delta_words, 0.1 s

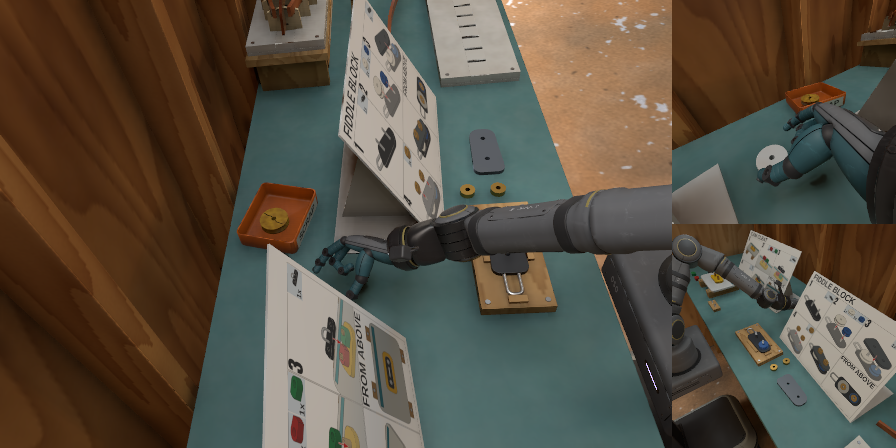R -88 671 456, -68 59 -44, -55 0 84, 44, tips 12 1 105, 13 78 105, 5 37 62. Base. Camera 724, -9 76 65, 99 12 0

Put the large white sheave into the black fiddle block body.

R left 6 down 11 near 2 tipaway 0 open 1t500500500i500500500m500500500 B500500500
